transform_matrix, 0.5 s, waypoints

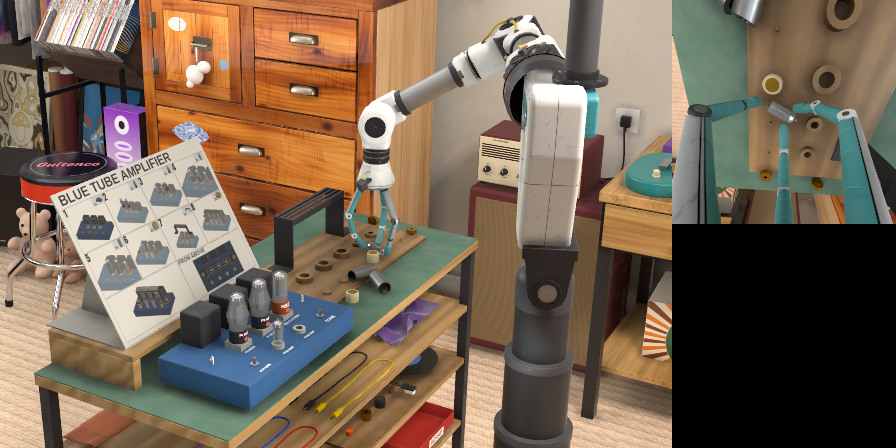R 348 -567 28, 0 0 -100, 68 -73 0, 46, tips 0 -45 200, 19 11 199, -19 11 199. Base. Camera 149 1747 992, 12 -92 -37, -99 -13 1
matrix: 0.730 0.683 -0.001 0.348 0.683 -0.730 0.002 -0.567 0.000 -0.002 -1.000 0.028; gripper: 0.046; thumb: 0.000 -0.045 0.200; index: 0.019 0.011 0.199; middle: -0.019 0.011 0.199
base: 0.000 0.000 0.000

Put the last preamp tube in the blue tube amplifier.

matrix: 0.733 0.680 0.000 0.348 0.680 -0.733 0.001 -0.567 0.001 -0.001 -1.000 0.021; gripper: 0.045; index: 0.018 0.010 0.199; middle: -0.017 0.010 0.199
